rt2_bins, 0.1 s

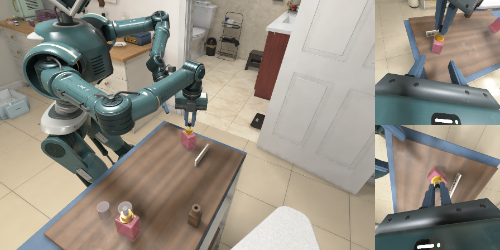R 484 -213 129, 0 1 -100, 100 -4 0, 14. L 424 -117 130, 40 -66 -63, -87 -50 -2, 57. Base. Camera 428 -904 637, 6 80 -60, 100 -3 5

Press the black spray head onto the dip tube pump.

0 128 128 124 128 128 128 254 128 128 128 128 128 128 123 128 128 128
